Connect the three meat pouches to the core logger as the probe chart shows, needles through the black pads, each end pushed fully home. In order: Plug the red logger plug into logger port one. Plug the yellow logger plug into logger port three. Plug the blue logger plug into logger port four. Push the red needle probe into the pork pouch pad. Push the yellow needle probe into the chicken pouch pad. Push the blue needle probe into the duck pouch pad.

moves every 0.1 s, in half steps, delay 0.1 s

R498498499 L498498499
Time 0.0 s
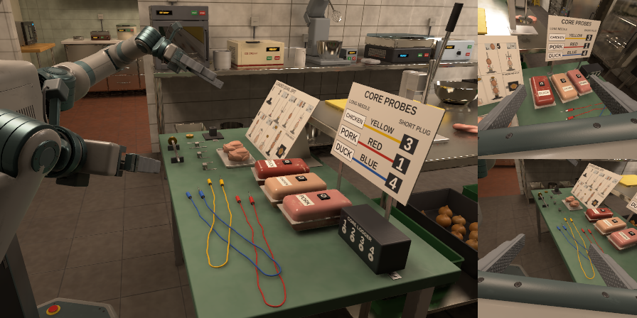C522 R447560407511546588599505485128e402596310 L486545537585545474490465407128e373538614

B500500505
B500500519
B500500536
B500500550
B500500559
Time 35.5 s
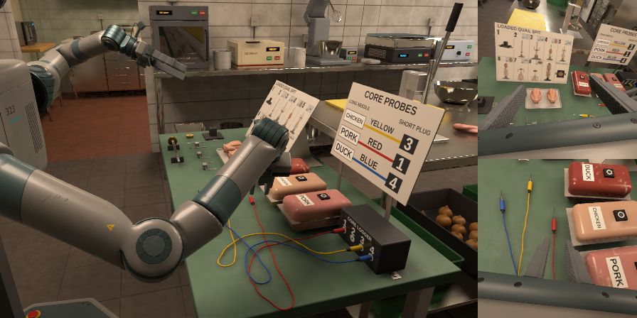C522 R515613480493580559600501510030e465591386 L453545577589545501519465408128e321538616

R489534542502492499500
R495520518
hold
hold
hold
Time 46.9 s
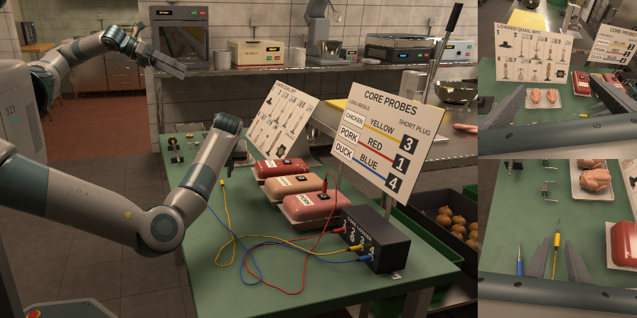C522 R489619519492580559599500514030e458602411 L453545577589545501519465408128e322538616

R499508504500498500500
R497518511
R496532522500498500500
R495540528
R495540528
R494534524
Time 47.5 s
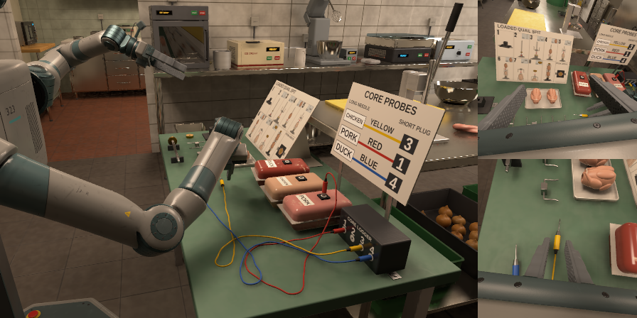C522 R488625523491580559599500515030e456604414 L453545577589545501519465408128e322538616

R496524516e488512518
R496512507
R498504501
hold
hold
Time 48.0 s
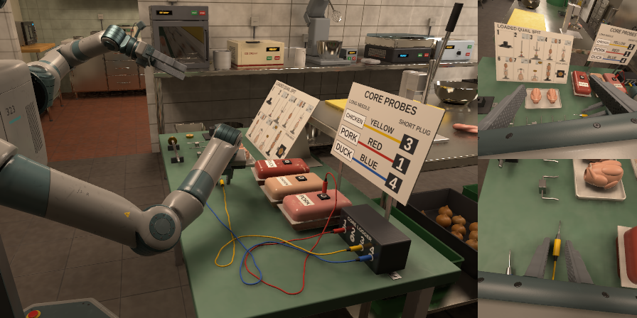C522 R488630526491580559599500515030e455605416 L453545577589545501519465408128e322538616

R499500498500500500470
hold
R499500498
hold
hold
hold
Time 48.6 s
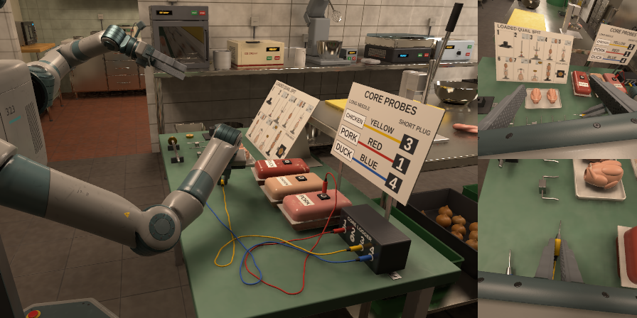C522 R488630526491580559599500515011e455605416 L453545577589545501519465408128e322538617

R499482498
R501460498499498498500
R516432490492488488500
R534416479483476476500
R551416468475464459500
R559426459468454449500
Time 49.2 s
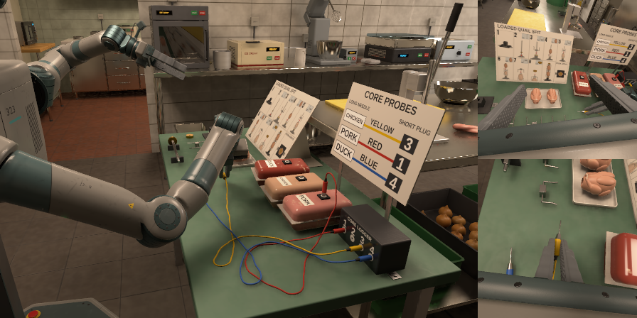C522 R492618524494584554597492524011e462592418 L453545577589545501519465408128e322538616

R566438453462448442500e539394514
R569442450461446440500
R571444450461446438500
R578444450461448438500
R581446453461448438500
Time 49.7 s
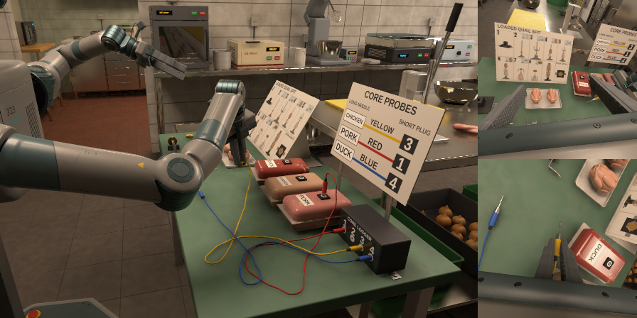C522 R507605514518594530568466565011e470571418 L453545577589545501519465408128e322538616

R583448455461446440500
R586452458461446440500
R589454460461446440500
R590456465461446438500
R591460469461446438500e509472462
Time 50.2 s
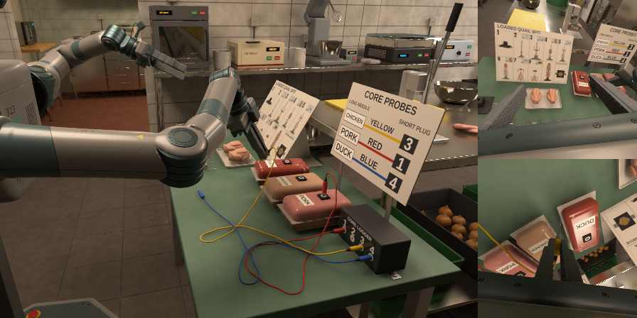C522 R527595505552584517518470594011e473557412 L453545577589545501519465408128e322538616

R593466475464448441500
R591474477466452445500
R584490482474464457500
R571508487484476471500
R545522492492488486500
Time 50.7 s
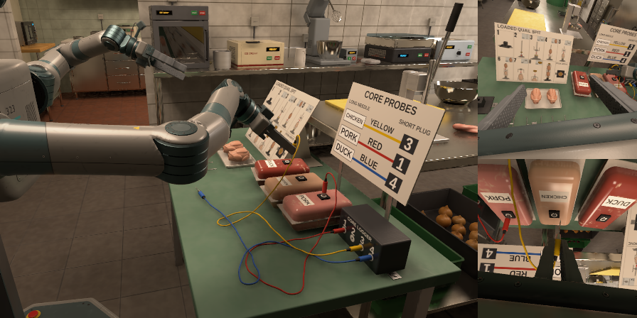C522 R547590500575563520476497597011e474554404 L453545577589545501519465408128e322538616

R520528497
R501520498
R498512499
hold
hold
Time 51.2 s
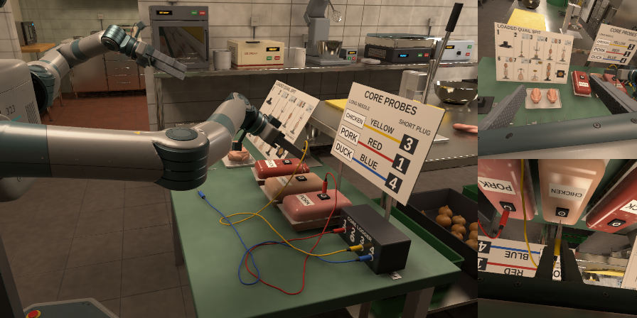C522 R551594499577560522473501596011e474556403 L453545577589545501519465408128e321538616

hold
hold
R497504497502500499500
R498512499
R498516499501500498500
R498518499
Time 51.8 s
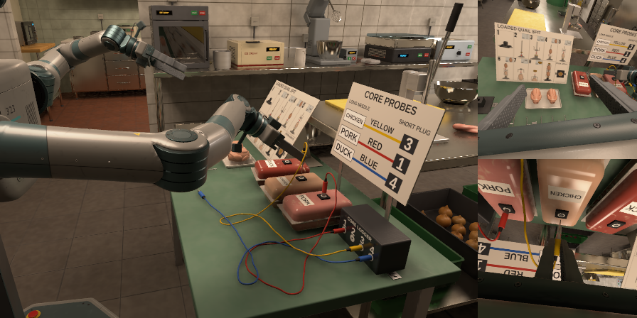C522 R551596500577560522473500596011e474558403 L453545577589545501519465408128e322538616

R497518497
R497518497
hold
R499504498
hold
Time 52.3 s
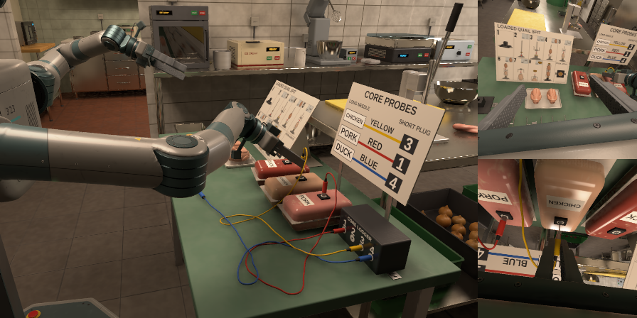C522 R551600499578559522473500596011e474560403 L453545577589545501519465408128e322538616

hold
R498510499
R498524499
R499534498
R499538498
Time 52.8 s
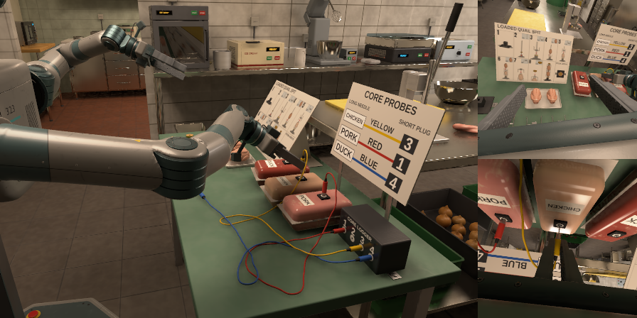C522 R551603500578558522473500596011e474562403 L452545577589545501519465408128e322538616

R499534498
R499536496
hold
hold
hold
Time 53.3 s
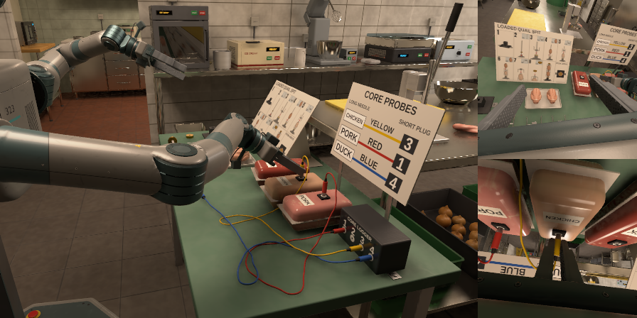C522 R551607500579558522473500596011e473564403 L452545577589545501519465408128e322538616

R499502496
R499496496
R499494496
R497494497501500502500
hold
R497494497
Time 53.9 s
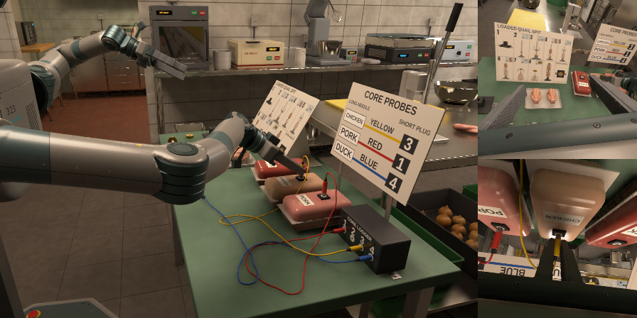C522 R551607500578559523472500596011e473564403 L453546577589545501519465408128e322538616

hold
R497494497500500500514
hold
hold
hold
hold
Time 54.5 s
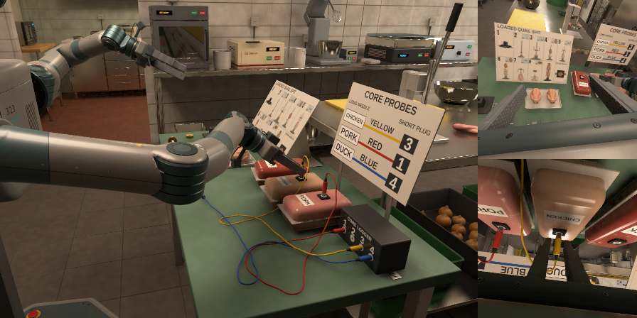C522 R551606499578559522472500596025e473563403 L453545577589545501519465408128e321538616

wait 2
R479494493500500500504e499510496
R457490487
R420486478504506507500
R393482471507512517500
R383488473516526537500
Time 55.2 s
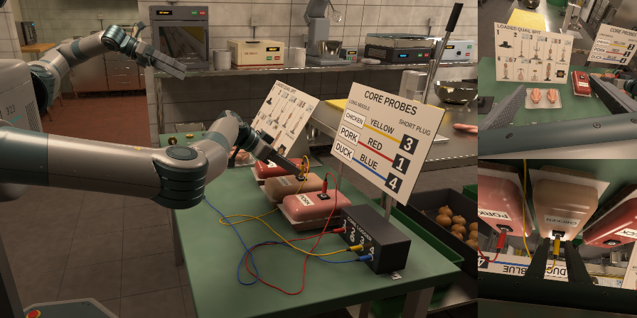C522 R542605497577560522474498597029e474564398 L453545577589545501519465408128e321538616

R390496478523538556500
R396506484529548569500
R399512488530550573500
R400514490530550575500
R400514492530550575500e491542513
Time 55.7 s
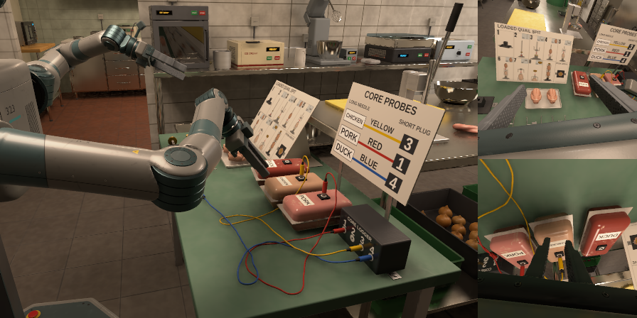C522 R519605493550585516510475596029e473566400 L453545577589545501519465408128e322538616

R399516494530550575500
R398518497530550575500
R400518498532550574500
R403518501532550574500
R405520503532550574500
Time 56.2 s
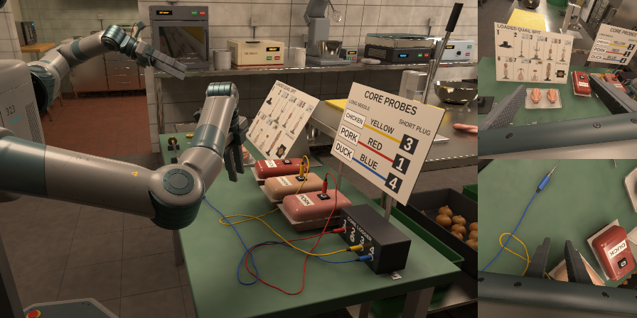C522 R497609493506596528560474576029e470580398 L453545577589545501519465408128e322538616

R406522507530548573500
R412528511525542564500e457598478
R420534517522534550500e454594483
R443536519515522531500e462572496
R466532520
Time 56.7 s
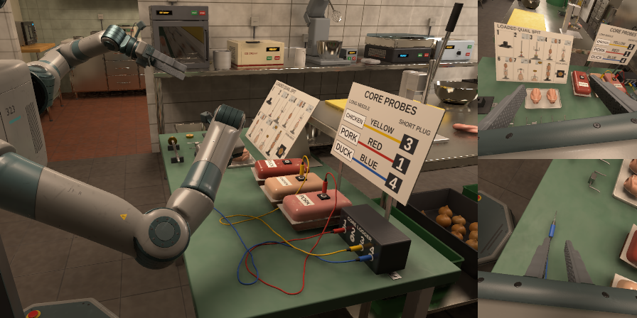C522 R478615495475583550588497547029e461600393 L453545577589545501519465408128e322538616

R485520512
hold
hold
hold
R497508503
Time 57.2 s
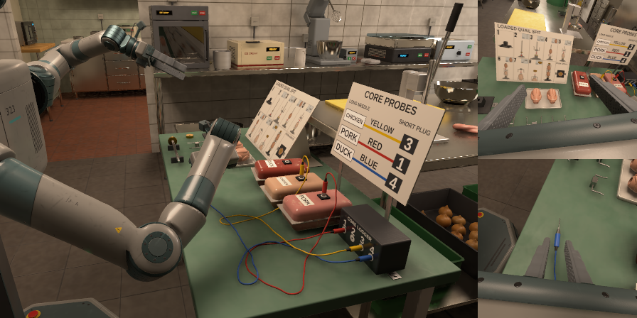C522 R475619498473581553589500545029e459602393 L453545577589545501519465408128e322538616

R494520510
R489534520
R486542525
R484542525
R485536523
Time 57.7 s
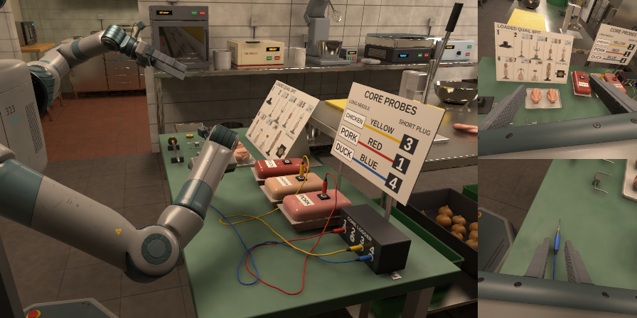C522 R473626502473581553589500545029e457606396 L453545577589545501519465408128e322538616

R492524515
R495514505
R498504499500500500500
hold
R499500498500500500471
hold
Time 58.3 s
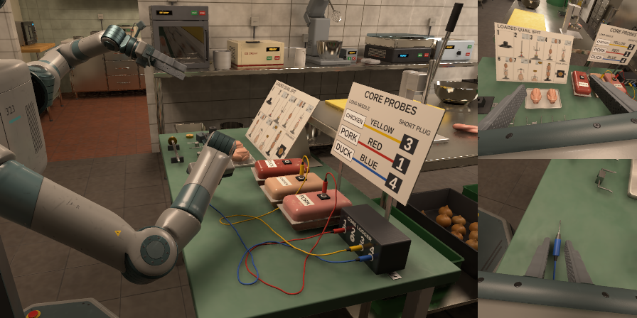C522 R472630504473581553589500545029e456607397 L453545577589545501519465408128e322538616

hold
hold
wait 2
R499482498
R502460499499498498500
R516428506496490486500
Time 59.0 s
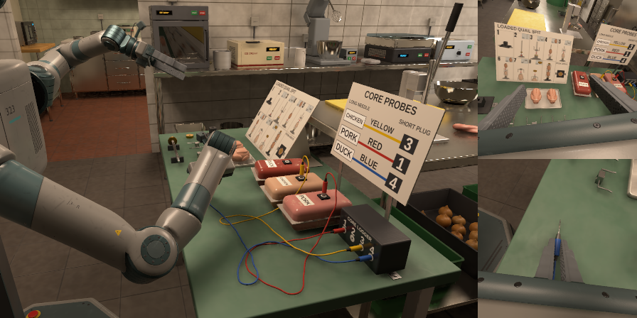C522 R472627504473581553589500545011e457606397 L453545577589545501519465408128e322538616

R535408515490478472500
R556410522484466455500e553390565
R571420524480456441500
R581434526478452435500
R589440524479450431500
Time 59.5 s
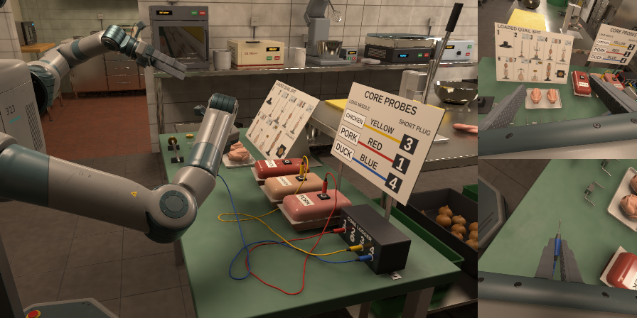C522 R485610509491592538570479568011e468583409 L453545577589545501519465408128e322538616

R594444526479450431500
R598448527479448429500
R601450531479448429500
R602452533479448429500e504434532
R603454535479450429500e501448527
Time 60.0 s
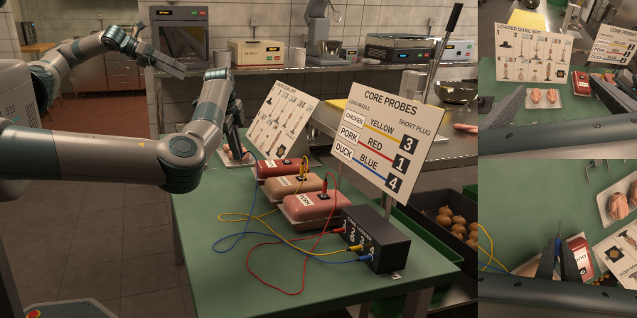C522 R507599516529592526522468592011e471562419 L453545577589545501519465408128e322538616

R603458536479450431500e499460521
R602460541479448431500
R602464541479448431500
R603470543482450432500
R599476544483454438500
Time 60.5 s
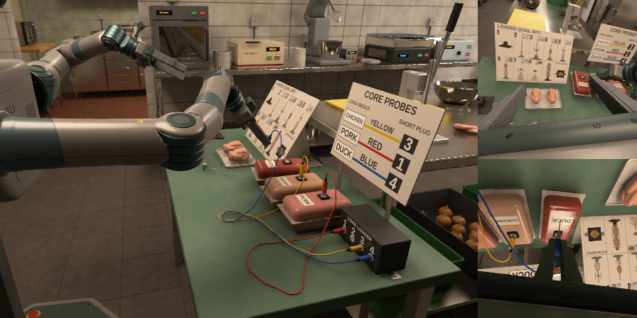C522 R530591525562572530471486595011e471554422 L453545577589545501519465408128e322538616

R587494539488464454500
R569508533494478469500
R543522520498488484500
R517528510
R502524499
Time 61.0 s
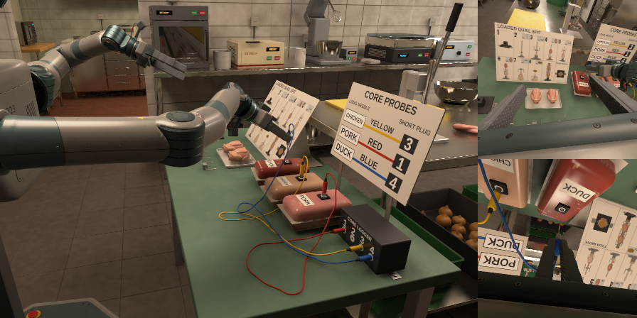C522 R545592532572559537453501588011e470555425 L453545577589545501519465408128e322538616

R497514497
hold
hold
hold
R498506499502500499500
R498512499504500499500
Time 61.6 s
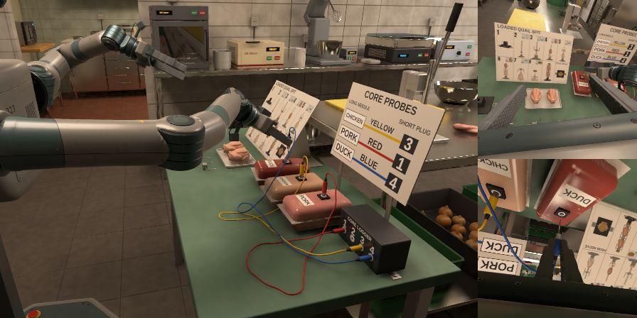C522 R544595532571559538453501588011e470557425 L453545577589545501519465408128e322538616

R498518499
R498518499
R497518497502500499500
R497518497
R497512497
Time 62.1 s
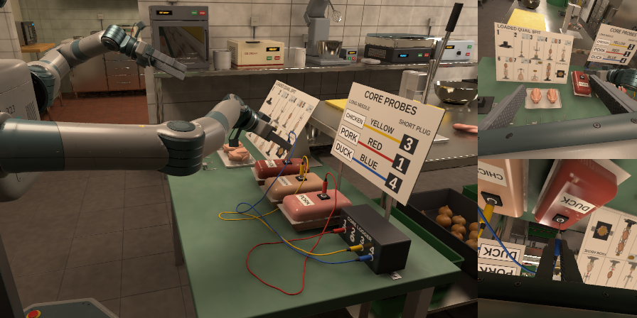C522 R544599532572558539453499588011e470560424 L453545577589545501519465408128e322538616

hold
hold
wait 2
R498510499
R498522499e494526510
R498532499e493528506
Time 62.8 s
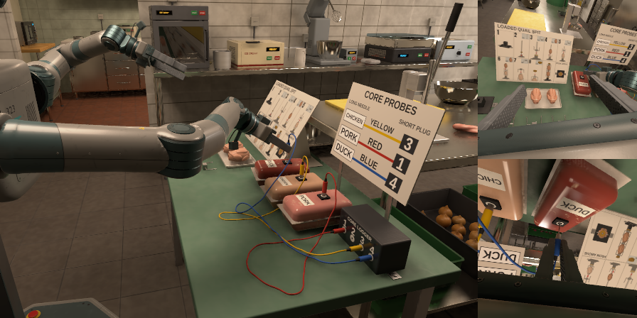C522 R544601532572558539453499588011e470562424 L453545577589545501519465408128e322538616

R499538498e494526508
R499534498e494522510
R499536498e494520508
R499524498
hold
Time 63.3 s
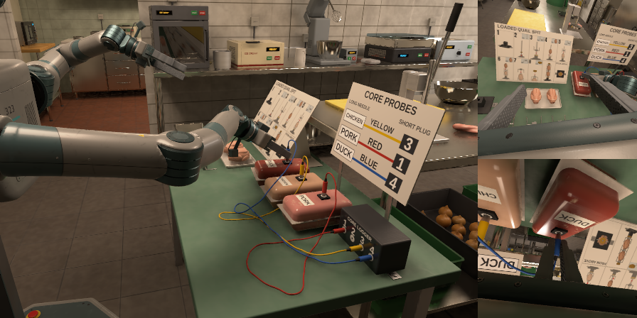C522 R544607532572557539453499588011e469565425 L453545577589545501519465408128e322538616

hold
hold
R497504497
R497498497
R497496497
hold
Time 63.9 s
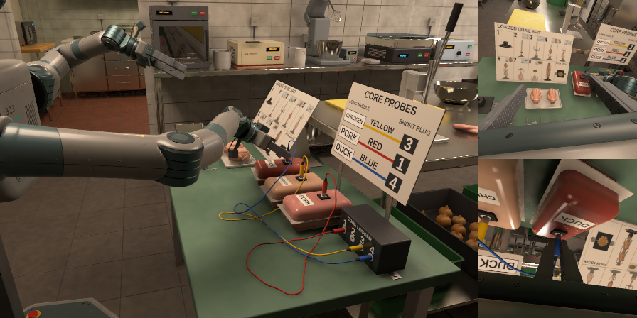C522 R544607532572557539453499588011e469565424 L453546577589545501519465408128e322538616

hold
hold
hold
R498496499500500500515
hold
hold
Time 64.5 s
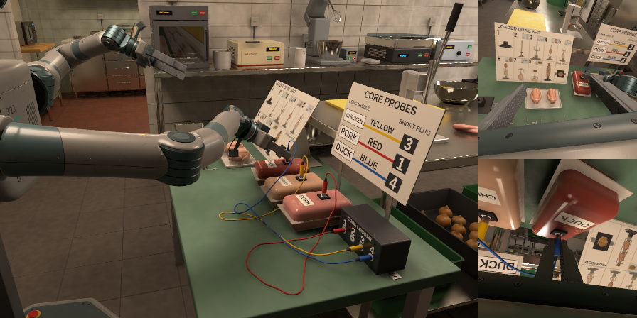C522 R544606532572558539453499588026e469565425 L453545577589545501519465408128e322538616

hold
hold
hold
R485494490
R466490480
R436482463
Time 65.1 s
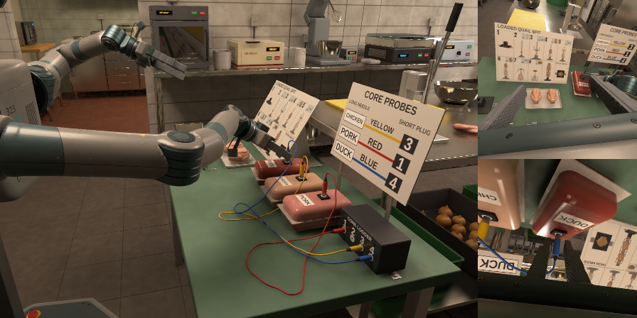C522 R542606531572558538453499588026e470565422 L453545577589545501519465408128e322538616

R410474452
R393460442
R388448439e512490439
R396444443e511482447
R410446452e508480461
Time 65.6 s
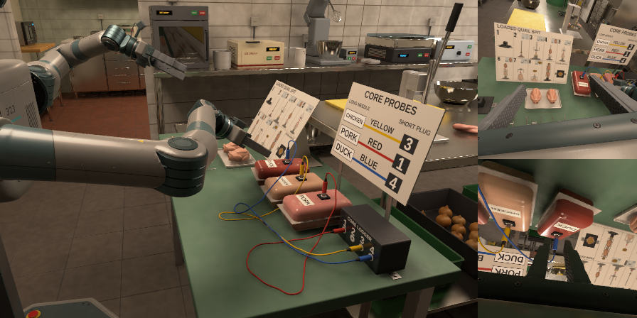C522 R520597519572557539453499588026e473563408 L453545577589545501519465408128e322538616

R436456463
R456470477
R477484485
hold
hold
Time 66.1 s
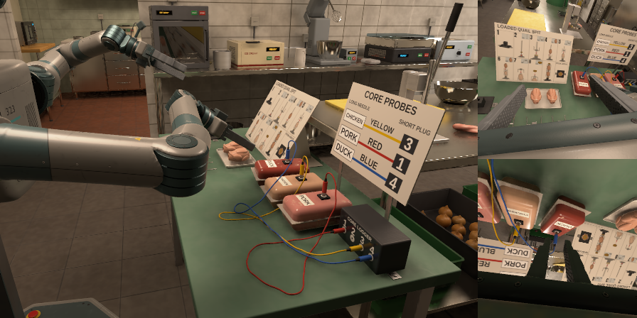C522 R511591514572558539453499588026e474560404 L453545577589545501519465408128e322538616

hold
hold
hold
hold
hold
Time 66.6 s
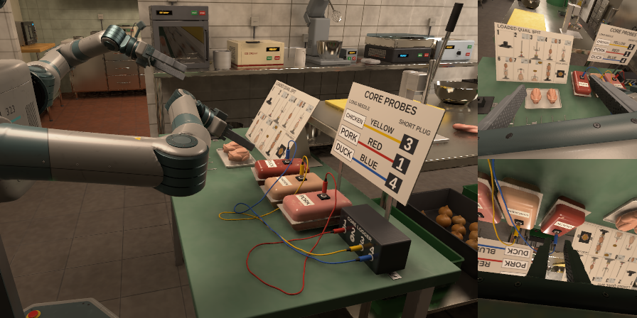C522 R511591514572558538453499588026e474560404 L453545577589545501519465408128e322538616

hold
hold
